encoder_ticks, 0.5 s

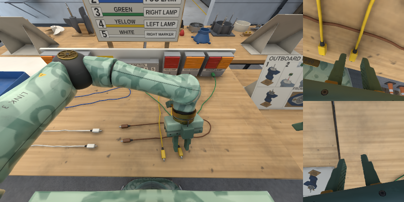R joints 96 112 -74 131 130 -105 41, 323 -469 125, 14 3 -99, -20 98 0, 30. L joints 100 -4 -99 97 141 -88 -53, 284 -105 32, -49 -6 -87, 12 -99 0, 29. Torso joints 224. Base. Head 0 53. Camera 191 0 428, 60 0 -80, 0 -100 0
3142,3322,1206,3534,3528,848,2515,30,3185,2005,918,3146,3648,1049,1448,29,224,0,0,2048,2047,2655

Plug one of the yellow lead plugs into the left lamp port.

3142,3322,1206,3534,3528,848,2515,30,3166,1998,903,3158,3610,1072,1457,29,224,0,0,2048,2047,2655
